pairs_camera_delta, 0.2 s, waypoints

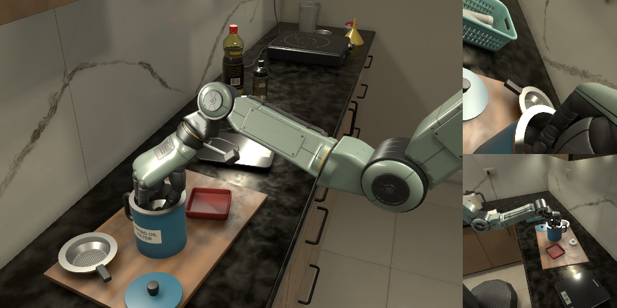R -151 113 924, -11 78 62, -91 17 -38, 3, tips 20 40 148, 22 71 150, 8 53 84, -13 48 74. Camera 680, 0 -86 -52

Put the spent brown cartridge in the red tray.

position x=+0 y=-9 z=-5 grip=-2 thumb thumb_x=+1 thumb_y=+11 thumb_z=-3 index index_x=+2 index_y=-11 index_z=-4 middle middle_x=+0 middle_y=+0 middle_z=-4 ring ring_x=+0 ring_y=+1 ring_z=-3
